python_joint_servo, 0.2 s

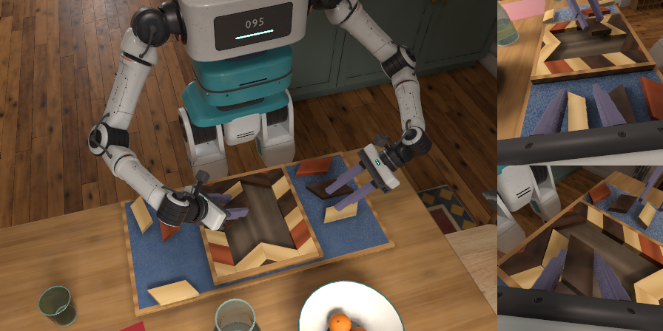R joints 26 36 -30 88 -89 96 -88, 377 -142 71, -32 66 -68, 90 44 0, 53. L joints 31 42 -41 86 -79 71 -77, 453 123 78, -4 -78 -62, -100 5 0, 49. Torso joints 380. Base. Camera 1094 -352 1105, -62 22 -76, 34 94 -1
right.servo_j([0.458, 0.632, -0.525, 1.540, -1.557, 1.676, -1.539])
right.gripper.move(0.053)
left.servo_j([0.549, 0.740, -0.713, 1.496, -1.380, 1.245, -1.336])
left.gripper.move(0.049)
torso.move(0.380)
base.move(0.000, 0.000, 0.000)

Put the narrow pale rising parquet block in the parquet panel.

right.servo_j([0.459, 0.633, -0.523, 1.540, -1.556, 1.676, -1.539])
right.gripper.move(0.044)
left.servo_j([0.584, 0.730, -0.705, 1.371, -1.342, 1.315, -1.446])
